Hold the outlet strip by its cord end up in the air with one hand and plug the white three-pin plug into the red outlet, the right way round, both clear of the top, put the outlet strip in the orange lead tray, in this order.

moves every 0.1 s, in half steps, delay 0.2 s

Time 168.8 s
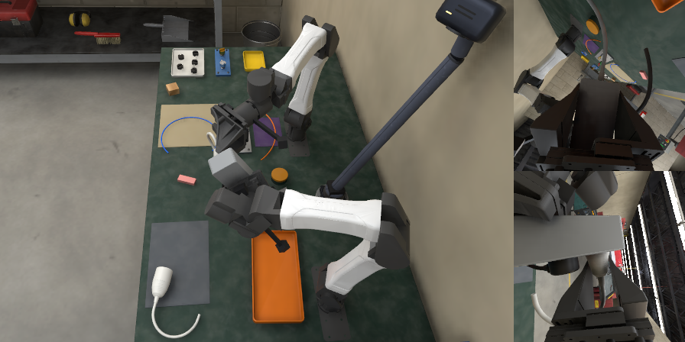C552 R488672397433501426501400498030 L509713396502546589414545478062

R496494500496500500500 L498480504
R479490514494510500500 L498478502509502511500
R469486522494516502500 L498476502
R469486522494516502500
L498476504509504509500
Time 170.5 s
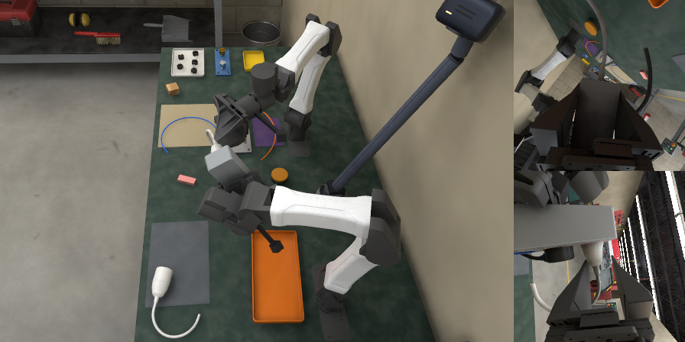C552 R489669405427499432502400499048 L506713396505548588412544481062

R507480600516496523500 L457462539523488512500
R502482608522494529500 L456450551529486514500
R507488594524490528500 L468438558535488512500
R513492573526486526500 L482428559539492509500
R516494551526482522500 L500420560541498507500
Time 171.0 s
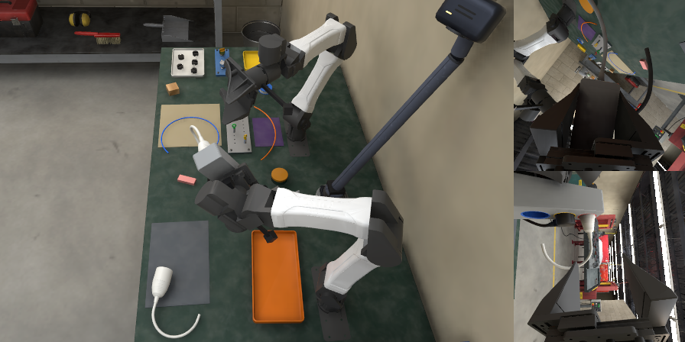C552 R491664428430493429522403487075 L498710403492537593415547474062

R518492535523478518500 L512412561541504507500
R518490521521472517500 L522408559540508505500
R515494509519470515500 L528408554540512505500
R508498499519466513500 L531406546540514505500
R506502496519466511500 L531404540540514505500
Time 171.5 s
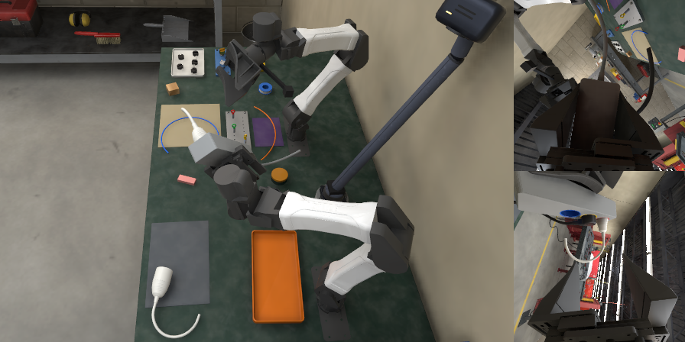C552 R495663436447499415541412476075 L499697417490511599421560485062

R501506492517464513500 L522404534538514505500
R501510488513466515500 L516410529536514505500
R501512484511466517500 L508416522536512505500
R503514484511468519500 L503420518536510505500
R499512490507476518500 L503430512531508508500
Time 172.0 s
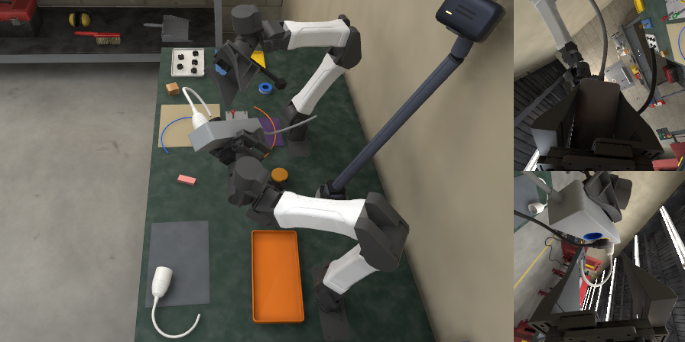C552 R496665434474506404558421479075 L502683425497486599429570508062

R499508492505484512500 L502438506525504512500
R502504494502490506500 L504446500
hold
hold
hold
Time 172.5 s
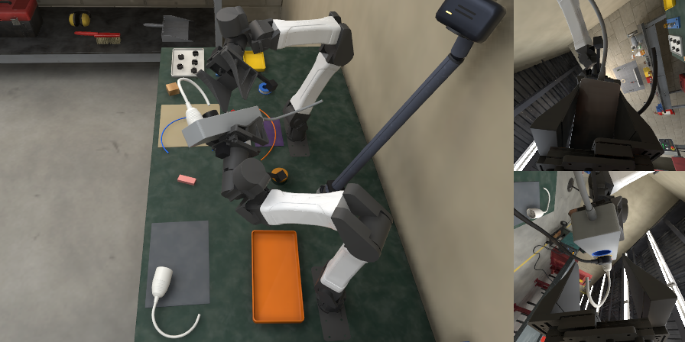C552 R495667432485508401567427484075 L501677427500475597433572518062

R504500498
R508500495498500502500
R511502487
R513504479496500502500
R510506469
R507508463
R503508464498500500500
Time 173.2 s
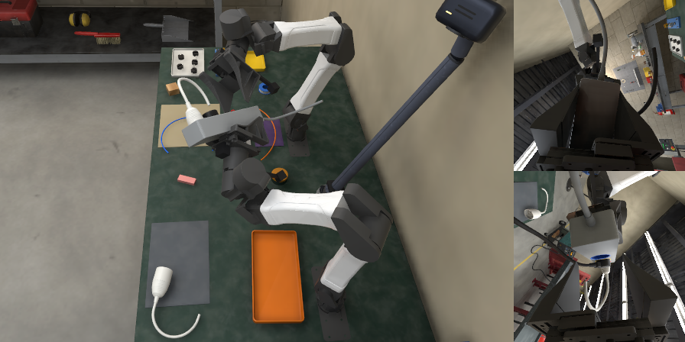C552 R497667429485506401568428486075 L501678427500475597433572518062

R500506470
R501506480
R501504488 L506460498513498517500
hold
L506462496
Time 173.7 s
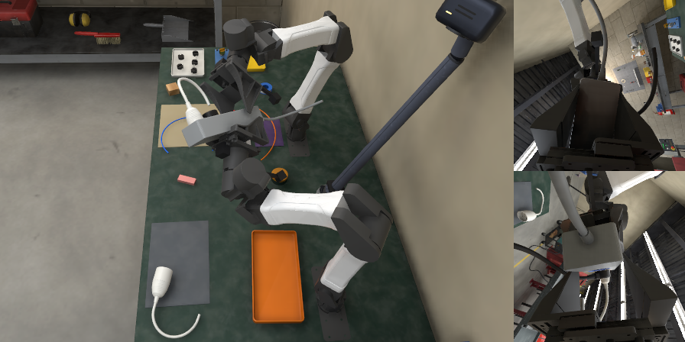C552 R498668422485505401568428486075 L501677427500475597433572519062

hold
R500502498500500498460
R500502498500500498460
R498502498500500500460
R500502498500500500490
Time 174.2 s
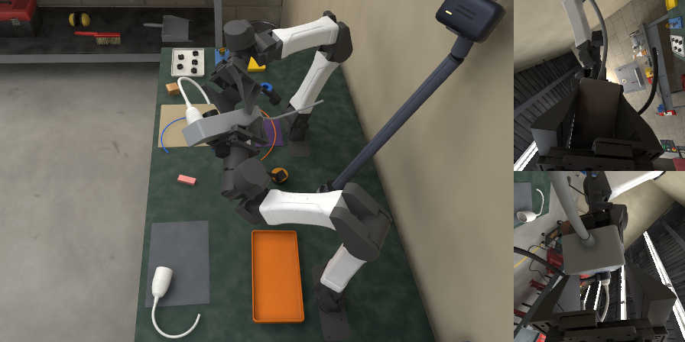C552 R498668422485505401568428486062 L501677427501474597433571520062

R500502498500500500490
R500502498500500500490
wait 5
R500498498 L504468498509496515513
R502494498496500504500 L504470498
R504482500495500508500 L502476496507498512500
R506470500491498513500 L502484496505498508500
R506460502489498517500 L506492494502500504500
R508450505487498521500 L507504487502500502500
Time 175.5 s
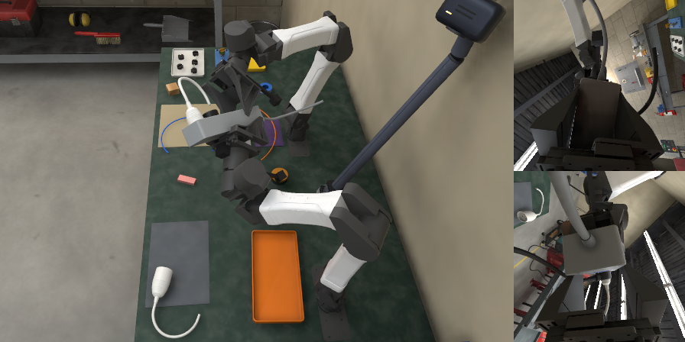C552 R498668422485504401568428487062 L501677427501474597433571519075

R507446508488498523500 L514520473
R503448510490496523500 L527524458
R498456502494492526500 L547498453502500500500
R495470490498488532500 L565464453506502502500
R493492480503484536500 L577434456508502503500
